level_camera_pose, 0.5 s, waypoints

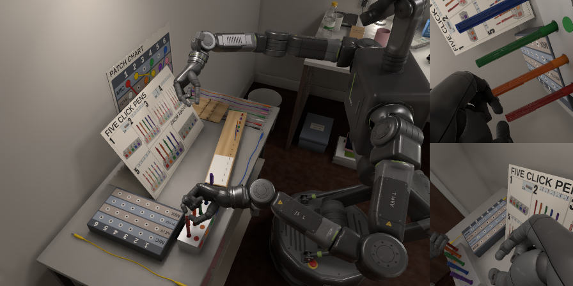R -72 637 842, 33 53 -78, -94 17 -29, 4, tips 15 33 124, 16 61 125, 6 43 75, -10 40 66, -21 39 60. L -81 758 485, -77 27 -58, 60 1 -80, 3, tips 17 -34 106, 18 -60 108, 6 -43 72, -10 -39 62, -21 -38 56. Base. Camera 1695, 0 70 71, 100 0 0
R482659460533553422406517471004t500500500i500500500m500500500r500500500l500500500 L480689371423527442560501420003t500500500i500500500m500500500r500500500l500500500 B500500500

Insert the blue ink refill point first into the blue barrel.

R482659461533553422406517471003l500501499 L480686372423527442560501420003m500500502r500499503l500499503
